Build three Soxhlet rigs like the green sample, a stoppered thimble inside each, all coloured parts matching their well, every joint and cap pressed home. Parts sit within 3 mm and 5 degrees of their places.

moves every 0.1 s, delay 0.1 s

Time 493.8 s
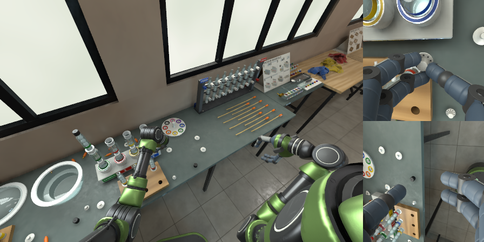C548 R589646335477591534551541425040t500471645i512528647m488528647e561658260 L459693368466593515589526537000t500511644i512489646m488501644e447652269

L423480455504482493500
L424485453503478490500
L425489451502475488500
L425492450501473487500
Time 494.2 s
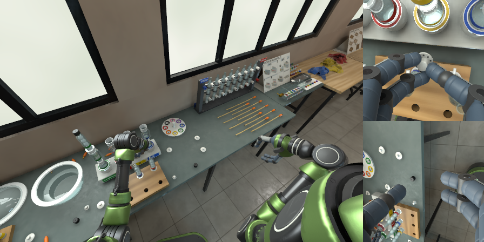C548 R589646335477591534551541425040t500471645i512528647m488528647e562658260 L435685356469594516583519552000t500511644i512489646m488501644e440657255

L426494449500471487500
L426496449500470488500
L426497449500469489500
L426498449499470490500
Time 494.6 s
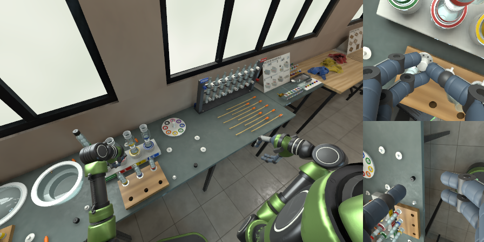C548 R589646336477591534551541425040t500471645i512528647m488528647e562658260 L412683340479597509566507575000t500511644i512489646m488501644e437659245

L426498449498470492500
L426499449496472493500
L426500449495472494500
L426500450495473495500
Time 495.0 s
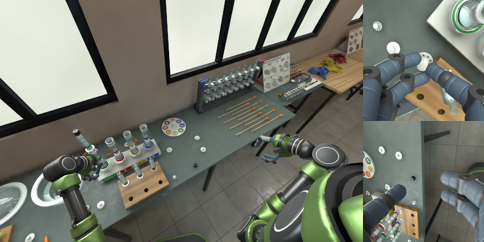C548 R589646336477591534551541425040t500471645i512528647m488528647e562658260 L388683325488599502539503592000t500511644i512489646m488501644e434659241

L426500450495474495500
L425500450496474496500
L426501449496475496500
L426501449496475496500
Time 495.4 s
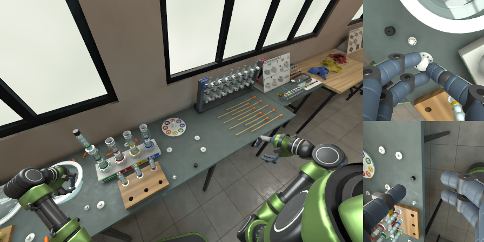C548 R589646336477591534551541425040t500471645i512528647m488528647e562658260 L365683309495600495511506599000t500511644i512489646m488501644e427658243

L426501449497476497500
L426501448497476497500
L427501447498476498500
L427502447499476499500
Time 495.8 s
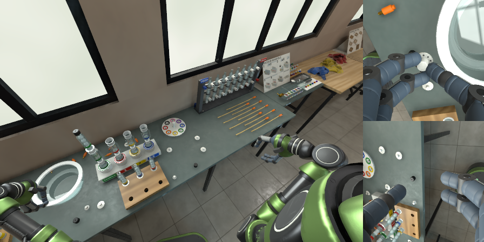C548 R589646336477591534551541425040t500471645i512528647m488528647e562658260 L342684294502600491485509598000t500511644i512489646m488501644e416655244

L428504447499477500500
L429506447500477500500t500495499i500508497
L430509446500477500500
L432516447500477501500
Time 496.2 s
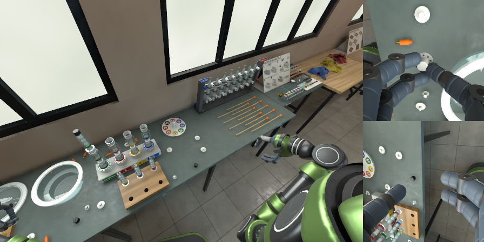C548 R589646336477591534551541425040t500471645i512528647m488528647e562658261 L319685277506599491460511591000t500511644i512489646m488501644e402650243

L435524448500478502500
L444535455500480502500
L457545465500482503500
L473548477500487503500
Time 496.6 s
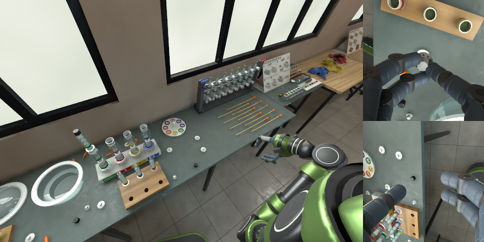C548 R589646336477591534551541425040t500471645i512528647m488528647e562658261 L298692262508599493439511579000t500511645i512489646m488501644e389643239

L487543488499491503500
L496531495
L500517499
hold
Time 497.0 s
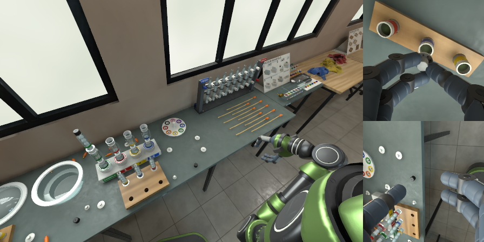C548 R589646336477591534551541425040t500471645i512528647m488528647e563658261 L291706256507600494430510570000t500511645i512489646m488501644e385640238

hold
L501500500
hold
hold
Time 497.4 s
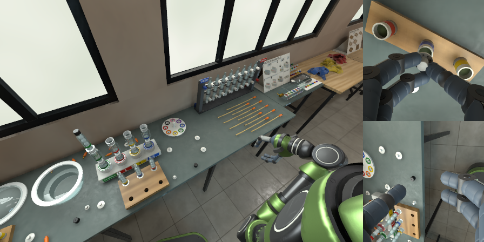C548 R589646336477591534551541425040t500471645i512528647m488528647e562658261 L291708256506600493429509570000t500511645i512489646m488501644e385640238

L501501500
L501503500501500500500
L501505499
L501505499
L501506499501500500500
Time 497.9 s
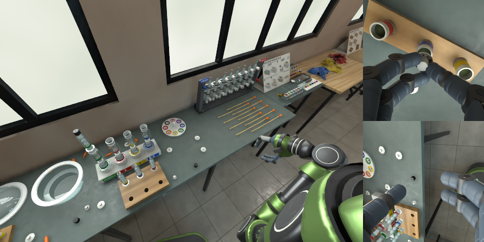C548 R589646336477591534551541425040t500471645i512528647m488528647e562658261 L291709256507600494429509570000t500511645i512489646m488501644e385640238

L501506499
L501506499
L501506499
L501506500
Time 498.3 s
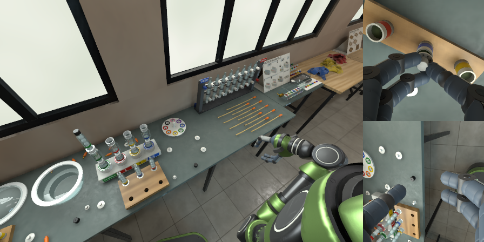C548 R589646336477591534551541425040t500471645i512528647m488528647e562658261 L291711256507600495429509570000t500511645i512489646m488501644e384640237

L501506500
L501506500
L501506499
L501505499
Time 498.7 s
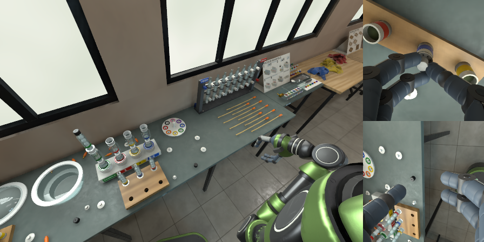C548 R589646336477591534551541425040t500471645i512528647m488528647e562658261 L291714256507600495429509570000t500511645i512489646m488501644e384639238

L501507499
L502509499
L502511500
L502512499
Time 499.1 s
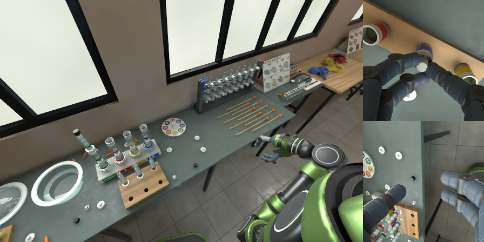C548 R589646336477591534551541425040t500471645i512528647m488528647e562658261 L289714256506600494429508570000t500511645i512489646m488501644e382639238

L502514499
L502515499t500494497i500507498m500503499
L503517499
L504519499
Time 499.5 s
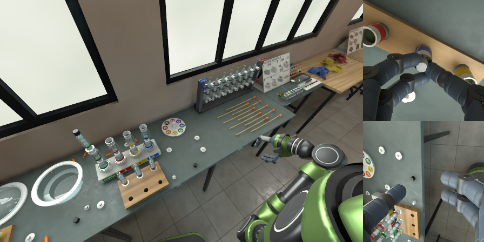C548 R589646336477591534551541425040t500471645i512528647m488528647e561658261 L288715256505600494429508570000t500510644i512488645m488501644e381638238

L498502500500500500500
hold
hold
hold
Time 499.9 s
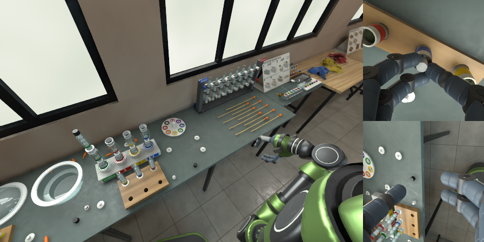C548 R589646336477591534551541425040t500471645i512528647m488528647e562658261 L288714256505600494429508570000t500511644i512488645m488501644e381638238

hold
hold
L502503499
hold
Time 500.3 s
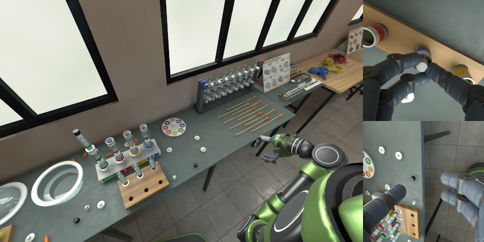C548 R589646336477591534551541425040t500471645i512528647m488528647e562658261 L289714256505600494429508570000t500511644i512488645m488502644e382638238

hold
L502495499
L502484499
L501469500501501499500
R501500499 L501455502501503497500
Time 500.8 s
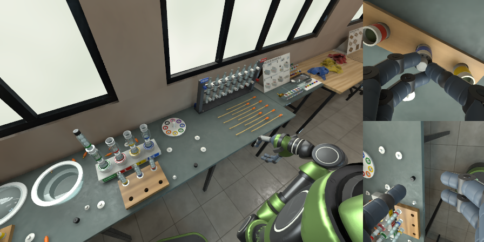C548 R589646336477591534551541425040t500471645i512528647m488528647e563658261 L289712256505600494429508570000t500511644i512488646m488502644e383639238

L506443510501507495500
L513434521500511492500
L521432535500515492500
L527434546500518492500
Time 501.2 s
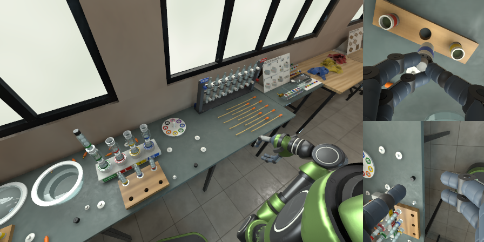C548 R589646336477591534551541425040t500471645i512528647m488528647e562658261 L291695260510599494435511576000t500511644i512488646m488502644e383639238

L533440554500520493500
L536445559500520493500
L540449561500521494500
L541452563500521496500t500494498i500509497
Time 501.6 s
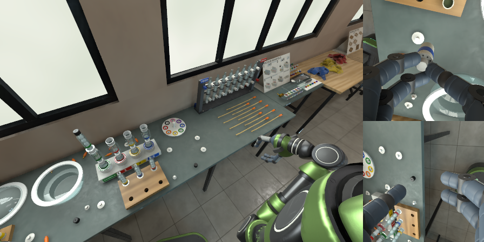C548 R589646336477591534551541425040t500471645i512528647m488528647e562658261 L301676276516598491453515587000t500511644i512488646m488502644e383638245

L543454564500521498500
L544456565501521499500
L545457565502521500500
L546458564502521501500
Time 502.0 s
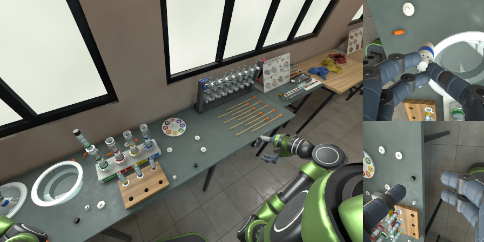C548 R589646336477591534551541425040t500471645i512528647m488528647e562658260 L314662297515598487475516595000t500511644i512489646m488502644e384636254

L547459563503521502500
L548459563503521502500
L549460562504520503500
L549460562505520504500
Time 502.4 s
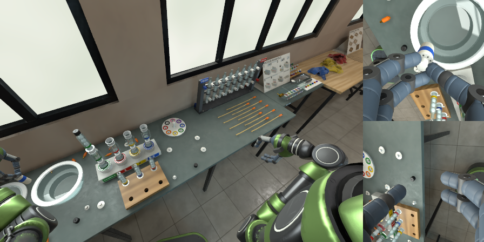C548 R589646336477591534551541425040t500471645i512528647m488528647e562658260 L329649317510599487497513599000t500511644i512489646m488502644e387635264

L551462561506520505500
L552462560506519505500
L554463559507519505500
L556464559507518505500
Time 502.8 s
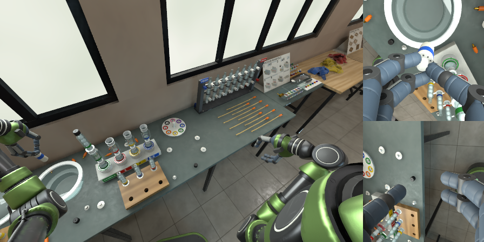C548 R589646335477591534551541425040t500471645i512528647m488528647e562658260 L345637336502600492518508598000t500511644i512489646m488502644e391632275

L558466557507518505500
L560467555507518505500
L563469552507518504500
L566472550506518503500
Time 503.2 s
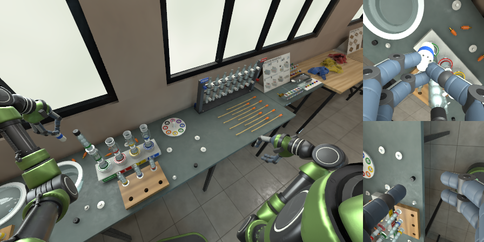C548 R589646335477591534551541425040t500471645i512528647m488528647e562658260 L363627355495600499537503593000t500511644i512489646m488502644e397628286

L571477546504518502500
L574481542503517501500
L578487537501516500500
L580491534500515500500
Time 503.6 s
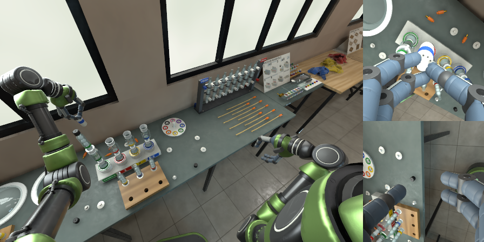C548 R589646335477591534551541425040t500471645i512528647m488528647e562658260 L385620369493600505554500584000t500511644i512489646m488502644e406624296

L582496530499514499500
L583500527498514499500
L584506524497513499500
L583512521496513499500
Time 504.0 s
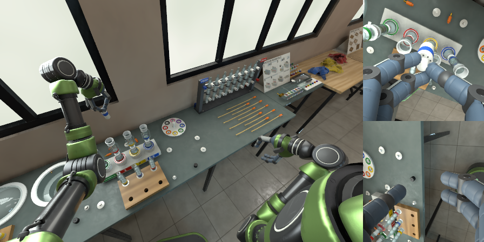C548 R589646335477591534551541425040t500471645i512528647m488528647e562658260 L411619379494600504567501574000t500511644i512489646m488502644e418622303

L581520519496511499500
L577529517496510499500
L564540513495507500500
L549549509494504500500
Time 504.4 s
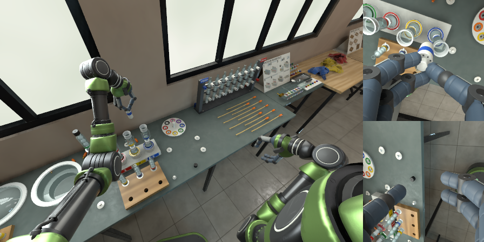C548 R589646335477591534551541425040t500471645i512528647m488528647e562658260 L436625385495600500575504566000t500511644i512489646m488502644e431622306

L529548504495501501500
L514541501
L504526499499499500500
L500514498
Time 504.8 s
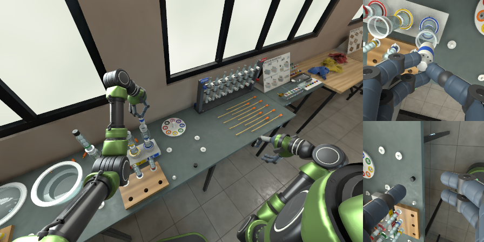C548 R589646335477591534551541425040t500471645i512528647m488528647e562658260 L446640387494600494577508564000t500511644i512489646m488502644e438625304

hold
L499501498500500500500t500495498
hold
L499499499
hold
L499501499500500501500
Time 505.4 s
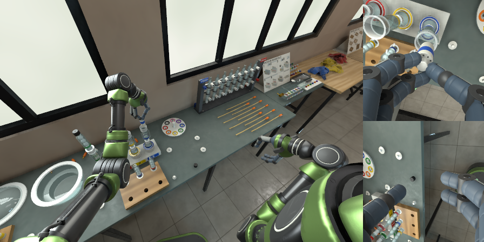C548 R589646335477591534551541425040t500471645i512528647m488528647e562658260 L446642387494600494576509564000t500511644i512489646m488502644e439626303

L498506499500500503500
L497513499500500504500
L498520499500500504500
L498525499
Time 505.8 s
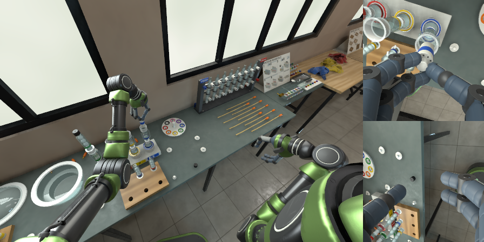C548 R589646335477591534551541425040t500471645i512528647m488528647e562658260 L446645387491599494576511564000t500511644i512489646m488502644e439627303

L499528499
L499529499
L499527499
L500523498
